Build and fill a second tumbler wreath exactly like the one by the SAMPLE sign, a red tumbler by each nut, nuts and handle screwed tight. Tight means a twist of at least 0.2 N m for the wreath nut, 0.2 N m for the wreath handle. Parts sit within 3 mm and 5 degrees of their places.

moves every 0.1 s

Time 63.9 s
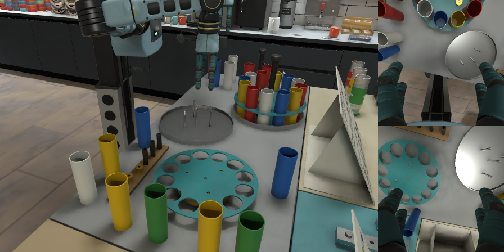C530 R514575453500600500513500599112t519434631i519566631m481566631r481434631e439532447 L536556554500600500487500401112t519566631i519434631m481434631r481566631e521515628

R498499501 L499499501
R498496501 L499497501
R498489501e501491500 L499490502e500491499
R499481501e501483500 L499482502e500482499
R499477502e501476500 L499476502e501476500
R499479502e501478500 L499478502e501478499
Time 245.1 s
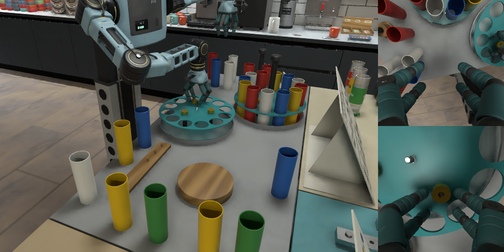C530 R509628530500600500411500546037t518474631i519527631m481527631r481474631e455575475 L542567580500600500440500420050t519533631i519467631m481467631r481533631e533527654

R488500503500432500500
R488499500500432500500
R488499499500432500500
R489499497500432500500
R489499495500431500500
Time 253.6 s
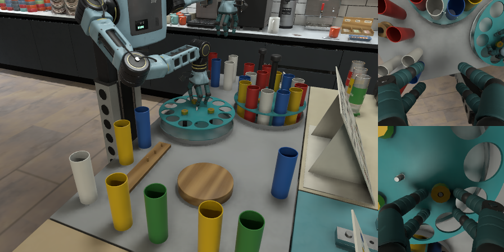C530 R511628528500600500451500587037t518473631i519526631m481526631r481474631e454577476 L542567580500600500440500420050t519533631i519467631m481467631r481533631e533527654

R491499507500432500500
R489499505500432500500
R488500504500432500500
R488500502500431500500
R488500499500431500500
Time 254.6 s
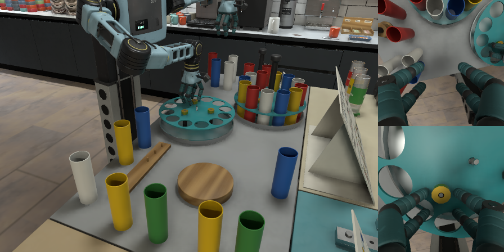C530 R503628528500600500447500415037t518473631i519526631m481526631r481474631e457564468 L542567580500600500440500420050t519533631i519467631m481467631r481533631e533527654

R495500490500432500500
R496500489500432500500
R498500489500431500500
R501499489500431500500
R503499490500431500500
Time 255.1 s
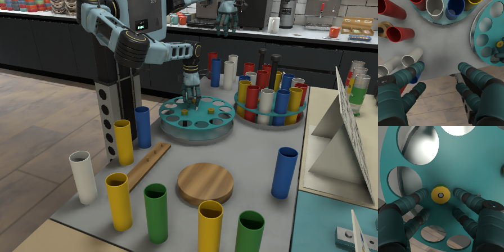C530 R502628524500600500541500409037t518473631i519526631m481526631r481474631e456557465 L542567580500600500440500420050t519533631i519467631m481467631r481533631e533527654

R505499491500432500500
R506499492500432500500
R506500494500444500500
R504500496500464500500
R501499499
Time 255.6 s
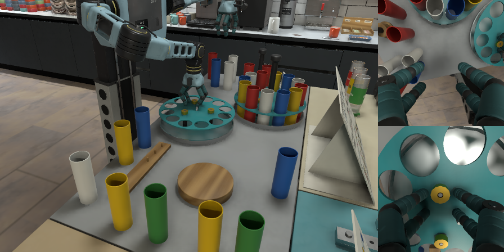C530 R505628521500600500593500464037t518473631i519526631m481526631r481474631e458552465 L542567580500600500440500420050t519533631i519467631m481467631r481533631e533527654

hold
hold
hold
Rt500505500i500495500m500496500r500505500
hold
Rt500505500i500495500m500496500r500505500
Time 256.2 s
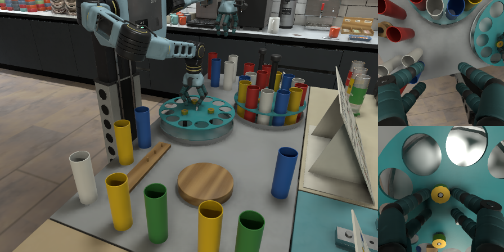C530 R505628521500600500594500466029t518478631i519523631m481523631r481477631e458552465 L542567580500600500440500420050t519533631i519467631m481467631r481533631e533527654

Rt500505500i500495500m500496500r500505500
Rt500505500i500495500m500496500r500505500
Rt501500500i500495500m500496500r500505500
Rt500499500i500500499m500496500r500505500
Ri500500499m500496501r500505500
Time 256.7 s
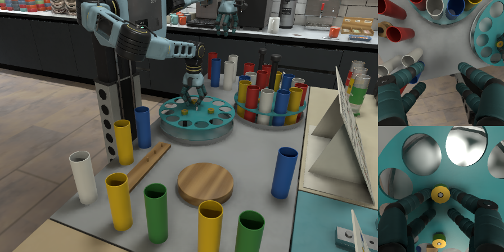C530 R505628521500600500594500466024t519479631i519520631m481518631r481484631e458552465 L542567580500600500440500420050t519533631i519467631m481467631r481533631e533527654

Rm500496501r500505500
Rm500496500r500505500
Ri500501500m500494500r500505500
Rm500494500r500505500
Rm500495500r500505500
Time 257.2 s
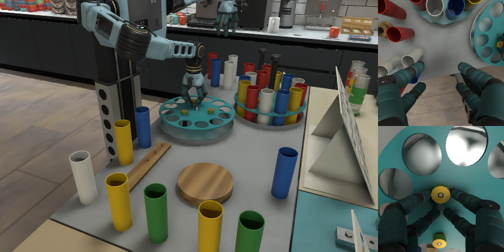C530 R505628521500600500594500466026t518479631i519521631m481511631r481491631e458552465 L542567580500600500440500420050t519533631i519467631m481467631r481533631e533527654

Rm500494500r500505500
Rm500494500
Rt500506498i500492498m500492496r500508496
Rt500518493i500475490m500477486r500523486
Rt500527487i500462479m500465473r500535473
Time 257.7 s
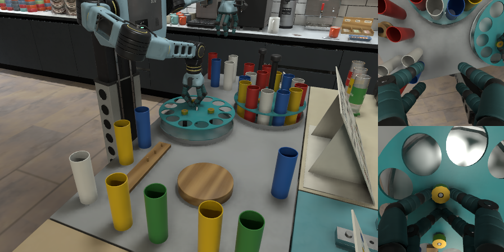C530 R505628521500600500594500466020t518482630i519518630m481506630r481495630e458552465 L542567580500600500440500420050t519533631i519467631m481467631r481533631e533527654

R498500500500504499500t500528485i500461475m500463470r500537469
R496499501500523500500t500527486r500536470
R493499504500545500500
R492499506501562500500
R492499508501569500500
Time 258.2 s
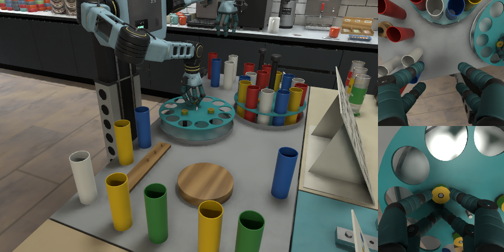C530 R503628523500600500567500426019t518482630i519518630m481505630r481496630e457554465 L542567580500600500440500420050t519533631i519467631m481467631r481533631e533527654

R493499509501571500500
R495499511500572500500
R498499511500572500500e499519507
R500499511500572500500
R502499511501572500500
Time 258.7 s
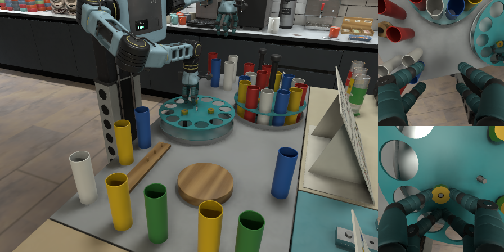C530 R502628527500600500471500404019t518482630i519518630m481505630r481496630e456561467 L542567580500600500440500420050t519533631i519467631m481467631r481533631e533527654

R504499510500572500500
R506499509500572500500
R508499507500572500500
R509499505500571500500
R510499503500571499500
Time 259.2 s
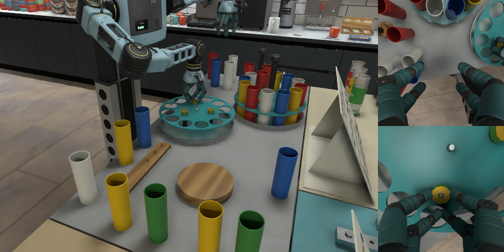C530 R505628530499600500403499476019t518483630i519518630m481505630r481496630e457568471 L542567580500600500440500420050t519533631i519467631m481467631r481533631e533527654

R510499500500571499500
R510499498500572499500
R510499496500572500500
R509499494500572500500
R507499492500572500500
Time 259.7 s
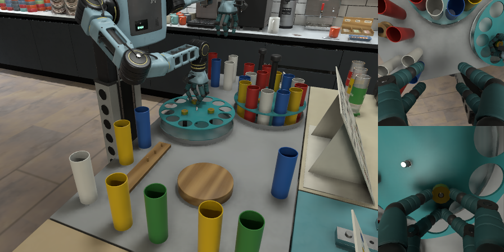C530 R509628529499600500422499563019t518483630i519518630m481505630r481496630e456575475 L542567580500600500440500420050t519533631i519467631m481467631r481533631e533527654

R505499491500568499500
R503499493500549500500
hold
R500499499499510500500
hold
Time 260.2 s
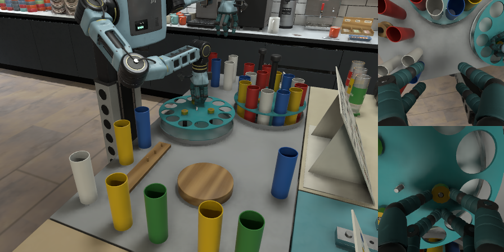C530 R511628527500600500474500597020t517482630i519518630m481505630r481496630e453578477 L542567580500600500440500420050t519533631i519467631m481467631r481533631e533527654

hold
Rt502526487i499461474
Rt501514495i499478490m500479488r500521488 L504501504
Rt499500500i500501500m500501500r500501500 L515505512500499500500
Rt500498500i500502500m500502500r500498500 L529509523500497500500
Rt500496500i500503500m500504500r500496500 L544514534500496500500
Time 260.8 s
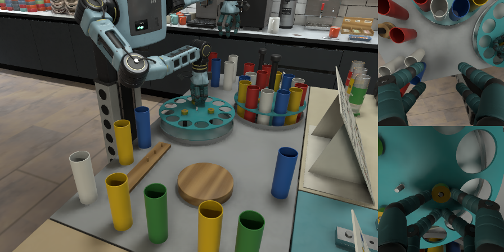C530 R511628527500600500474500597023t516481630i519520631m481507631r481495631e454578477 L545568582500600500440500420050t519533631i519467631m481467631r481533631e531529656

R499500500t501489500i500509500m500515500r500484500 L553517541500496500500
Rt502479500i500521500m500526500r500473500 L558518545500496499500
Rt502486500i500515500r500475500 L559519546500496499500
Rt501495501i500506500 L559519547
L559519547501497498500
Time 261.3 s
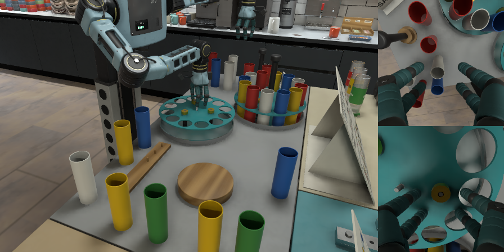C530 R511628527500600500475500597058t518463631i519537631m481532631r481468631e454578477 L569576601498600499445498416050t519533631i519467631m481467631r481533631e526535662

Rm500503500 L559519547
Rt500501500 L556518544501498498500
L551516540501498498500
L542512533
L532509526
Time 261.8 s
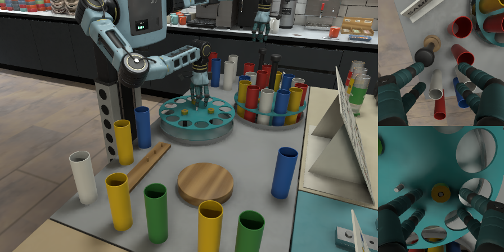C530 R511628527500600500475500597054t518465631i519535631m481535631r481465631e454578477 L592583619499600500448499415050t519533631i519467631m481467631r481533631e528535661

L521506517
L511503509
R498490500 L504500503500499499500
R498473500
R494458491e503483487
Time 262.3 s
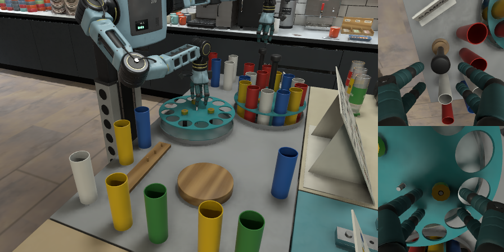C530 R511627527500600500475500597054t518465631i519535631m481535631r481465631e454578476 L597585624499600500448500414050t519533631i519467631m481467631r481533631e529535659

R487451474500498500500e496467469
R478450459500497500500e485458457
R472451449500496500500e474455452
R467455445e464461456
R463461443500497501500 L498499500
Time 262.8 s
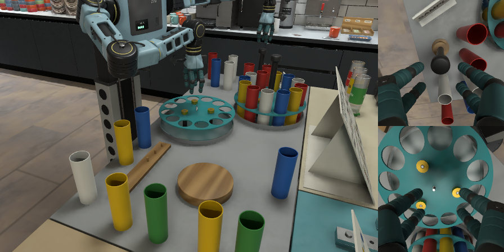C530 R505607514501600500472501596054t518465631i519535631m481535631r481465631e447563461 L597585624500600500449499414050t519533631i519467631m481467631r481533631e529535659

R460465443
R458467443500498501500
R455468444
R453468445
R450468447
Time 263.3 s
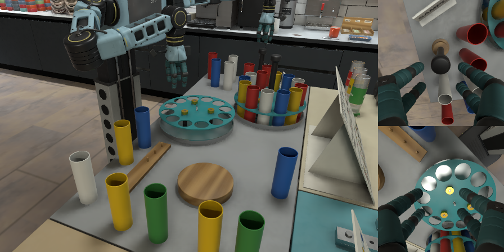C530 R489593491502600500469500595054t518465631i519535631m481535631r481465631e423553448 L597585624500600500449499414050t519533631i519467631m481467631r481533631e529535659

R448468449
R446468452
R444468454500501502500
R443468456500502502500
R441469458500503501500
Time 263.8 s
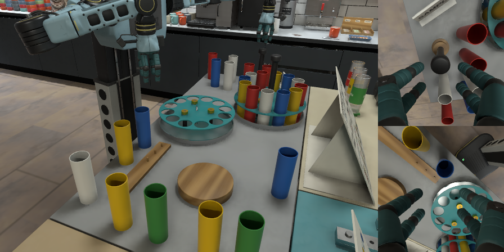C530 R469580470501600501470500595054t518465631i519535631m481535631r481465631e394542448 L597585624500600500449499414050t519533631i519467631m481467631r481533631e529535659

R442471462499503501500
R446473467499503501500
R455478474499503501500
R464483480
R476488487500502501500
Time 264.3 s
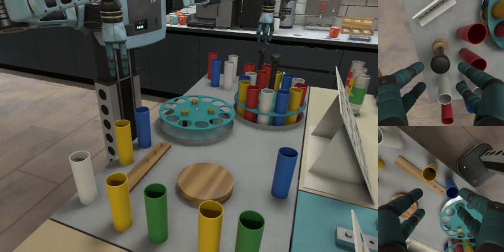C530 R448569456501600500474500596054t518465631i519535631m481535631r481465631e372531459 L597585624500600500449500414050t519533631i519467631m481467631r481533631e529535659

R486493493
hold
hold
hold
hold
L499509501
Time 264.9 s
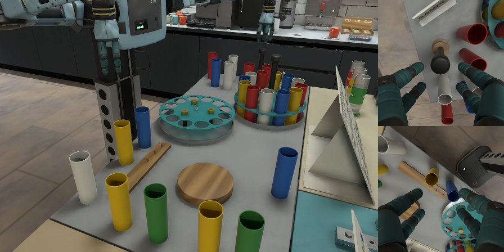C530 R443567453500600500475500597054t518465631i519535631m481535631r481465631e369530461 L597585624500600500449500414050t519533631i519467631m481467631r481533631e529535659

L499519502
L499522502
L499519502
L499520501
L498524501
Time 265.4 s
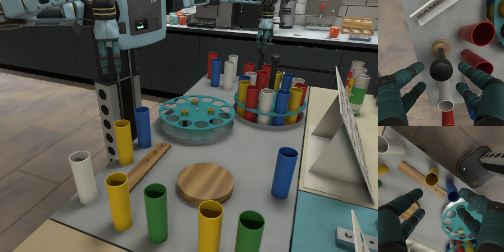C530 R443567453500600500475500597054t518465631i519535631m481535631r481465631e369530461 L597592624500600500449500414050t519533631i519467631m481467631r481533631e529536659

L498523500
L499518500
L499510500
hold
hold
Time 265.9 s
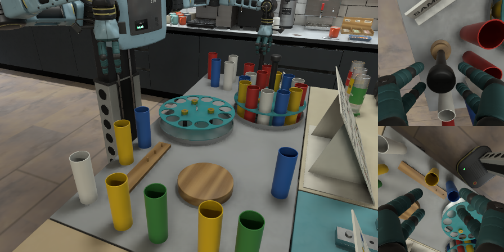C530 R443567453500600500475500597054t518465631i519535631m481535631r481465631e369530461 L597600624500600500449500414050t519533631i519467631m481467631r481533631e529537659

hold
Lt500494500i500506500m500506500r500494500
Lt500488500i500512500m500512500r500488500
Lt500488500i500512500m500512500r500488500
Lt500495500i500505500m500505500r500495500
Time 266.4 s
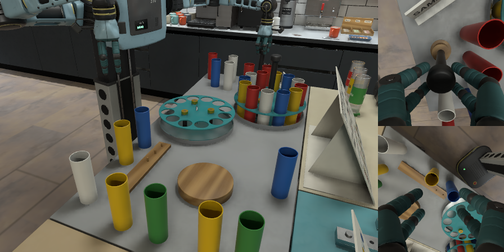C530 R443567453500600500475500597054t518465631i519535631m481535631r481465631e369530461 L597600624500600500449500414029t519522631i519477631m481477631r481523631e529537659

Lt500492498i500512497m500513496r500488497
Lt500483493i500525490m500526489r500474489
Lt500476489i500535482m500536481r500465481
Lt500479490i500531484m500532483r500468483
L499497500t499481492i500529485m500530485r500471485
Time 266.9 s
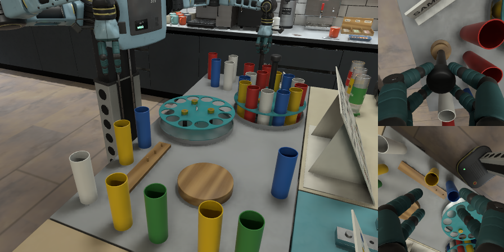C530 R443567453500600500475500597054t518465631i519535631m481535631r481465631e369530461 L597600624500600500449500414019t519518629i519482630m481482630r481518630e529537659

L499486500t499482493i500528486m500528486r500472486
L499471500t499483493i500527487
L499456500m500527486r500473487
L498445498i500526487m500527487
L495437486500495500500
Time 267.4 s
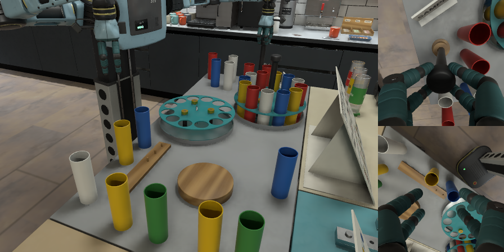C530 R443567453500600500475500597054t518465631i519535631m481535631r481465631e369530461 L597585624500600499449500414020t519518629i519482630m481482630r481518630e529536659

L492433473501489500500
L489433461501483500500t499484494i500526488m500526488r500474488
L486437453501479500500
L481454443500473500500
L476473433500468500500e516485473
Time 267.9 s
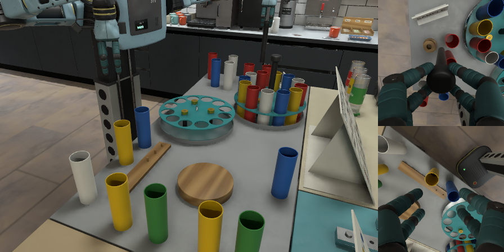C530 R443567453500600500475500597054t518465631i519535631m481535631r481465631e369530461 L594562609501600500470500405020t519518630i519482630m481482630r481518630e534530652

L471488427500464500500i500525488r500475488e516484470
L467494425500462501500
L464496425499461501500
L460498426499460500500
L457499428499460500500
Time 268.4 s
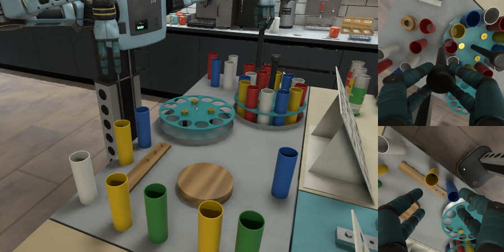C530 R443567453500600500475500597054t518465631i519535631m481535631r481465631e369530461 L580559575500600501529501404020t519518630i519482630m481482630r481518630e541525640

L454500430499460500500
L451500433499459500500
L448500434499459500500e507487454
L446500437499458500500e504486453
L443500439499458501500e500483452
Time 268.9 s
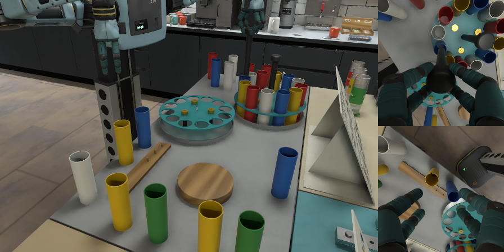C530 R443567453500600500475500597054t518465631i519535631m481535631r481465631e369530461 L563559549501600501573500432020t519518630i519482630m481482630r481518630e545520622

L440500442498458501500e497484451
L438500445498459501500
L435501448499459500500
L433504451499459500500
L432506453499459500500
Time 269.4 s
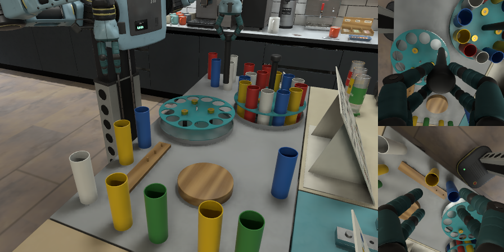C530 R443567453500600500475500597054t518465631i519535631m481535631r481465631e369530461 L535560523501600501600499490020t519518630i519482630m481482630r481518630e543513601

L432509457499461501500
L438515463498465501500
L447521471499471501500
L459522480499478501500
L470518487499484501500
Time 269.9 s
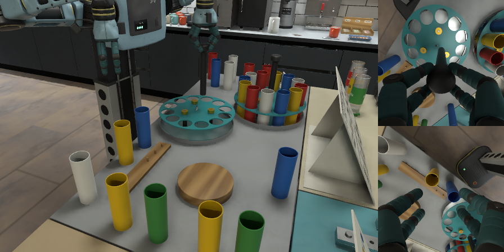C530 R443567453500600500475500597054t518465631i519535631m481535631r481465631e369530461 L513567509501600501594499534020t519518630i519482630m481482630r481518630e536511583

L482511493498490501500
L491505497
hold
L499500501500500500500
hold
